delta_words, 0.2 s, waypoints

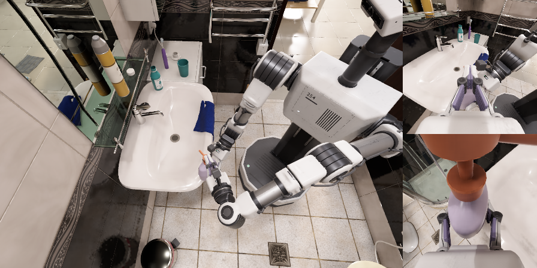R 13 840 305, -51 60 -62, -71 11 70, 55. L 14 680 294, -30 22 93, 94 -7 32, 0. Camera 904, -1 86 51, 100 2 0

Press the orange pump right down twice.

R right 1 up 2 near 1 tipnear 1 ccw 1 close 10 L left 1 down 1 away 1 tipleft 1
